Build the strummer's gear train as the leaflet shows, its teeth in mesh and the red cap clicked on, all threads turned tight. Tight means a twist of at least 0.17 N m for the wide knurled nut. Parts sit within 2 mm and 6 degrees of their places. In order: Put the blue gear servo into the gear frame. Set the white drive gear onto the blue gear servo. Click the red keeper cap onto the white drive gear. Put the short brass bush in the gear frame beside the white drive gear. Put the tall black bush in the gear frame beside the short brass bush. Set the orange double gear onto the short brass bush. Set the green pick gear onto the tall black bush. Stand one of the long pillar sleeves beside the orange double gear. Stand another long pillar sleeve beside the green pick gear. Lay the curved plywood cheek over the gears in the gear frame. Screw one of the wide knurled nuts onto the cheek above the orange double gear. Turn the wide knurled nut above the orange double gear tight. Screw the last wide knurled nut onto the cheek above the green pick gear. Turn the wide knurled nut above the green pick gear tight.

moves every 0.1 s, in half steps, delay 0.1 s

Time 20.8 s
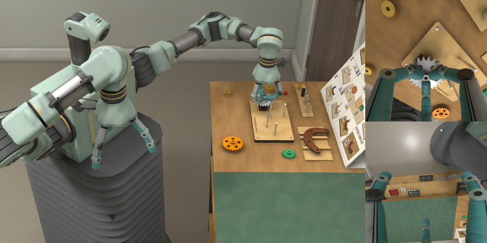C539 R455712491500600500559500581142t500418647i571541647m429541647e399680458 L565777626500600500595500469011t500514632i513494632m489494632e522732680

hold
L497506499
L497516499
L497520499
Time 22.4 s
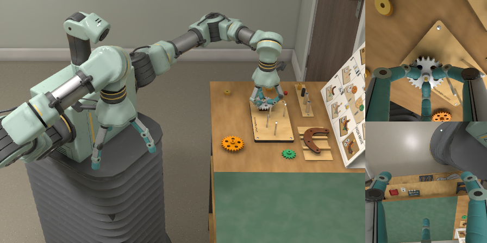C539 R455712491500600500559500581142t500418647i571541647m429541647e399680458 L565780626500600500595500469024t500521631i518491631m484491632e521733680

hold
hold
L498474501m497498501
L499452503500502500500t500501501i500499500
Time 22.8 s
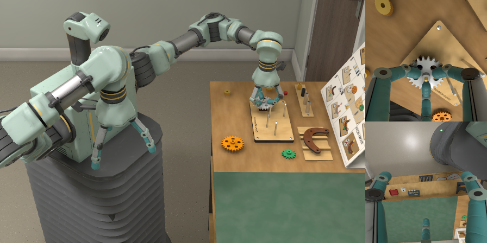C539 R455712491500600500559500581142t500418647i571541647m429541647e399680458 L565780626500600500595500469025t500521632i518491632m483490632e521733680

L512438514499510498500t500500501m498499501
L525442527500520500500i500499500m500499500
L543466546500532500500t500499500m501500500
L555492560500542500500
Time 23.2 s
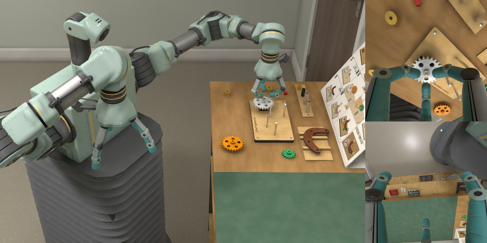C539 R455712491500600500559500581142t500418647i571541647m429541647e399680458 L569772630500600500592500461026t500521633i518490632m481489633e522731679

L563514568500550500500
L568524572502552499500
L569526574502552499500
L568526572501552497500
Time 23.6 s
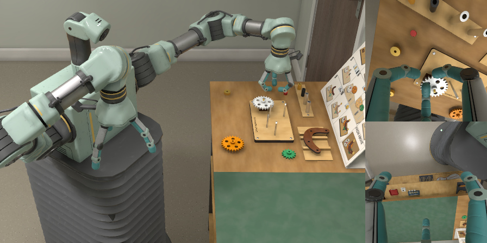C539 R455712491500600500559500581142t500418647i571541647m429541647e399680458 L579775641499600500579500438026t500521633i518490632m482489633e522732679

L563528568501550497500
L553532561501546497500
L539536544502534499500
L523540528
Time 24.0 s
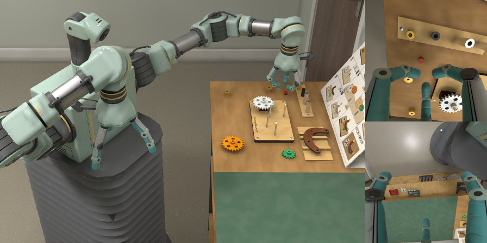C539 R455712491500600500559500581142t500418647i571541647m429541647e399680458 L588780651500600500561500420026t500521633i518490632m482489633e524732677

L512530514
hold
L499504503499500498500
hold
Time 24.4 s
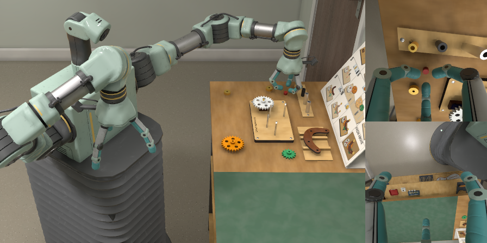C539 R455712491500600500559500581142t500418647i571541647m429541647e399680458 L590785653500600500558500418026t500521633i518490632m482489633e524733677

hold
hold
L496506498
L494518499t500496500i497502501m504502500
L494526499t500495500i496502501m504503500
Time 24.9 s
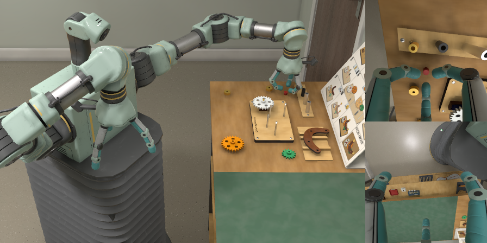C539 R455712491500600500559500581142t500418647i571541647m429541647e399680458 L590785653500600500558500418025t500521633i518490632m482489633e524733677

L496528501t500495500i496502500m504503500
L497518499t500496500i495503500m504503500
Lt500496500i495503500m505502500
Lt500496500i496503500m505502500
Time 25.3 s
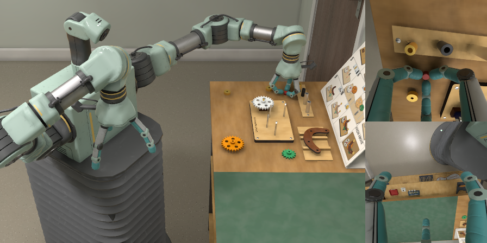C539 R455712491500600500559500581142t500418647i571541647m429541647e399680458 L590790653500600500558500418013t500514633i513493633m487493633e524734678

L497498499t500500499i499501499m501500499
Lt500496496i493504494m507504494
Lt500491493i487507489m513508489
Lt500488491i483509485m516510486
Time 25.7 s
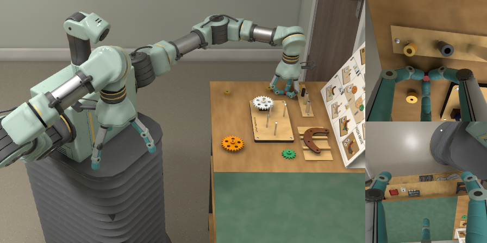C539 R455712491500600500559500581142t500418647i571541647m429541647e399680458 L590790653500600500558500418009t500513632i511494632m489494632e524734678

Lt500488492i484509487
Lm516509488
hold
hold
